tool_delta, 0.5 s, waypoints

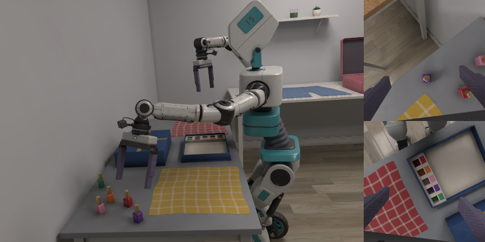R 117 311 1643, 6 100 -7, -63 -2 -78, 128. L -211 478 879, -22 92 -32, -83 0 55, 128. Base. Camera 648, -2 29 96, 100 8 0

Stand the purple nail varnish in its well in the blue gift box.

R471396576489516570500 L500500500500500500500 B500500500
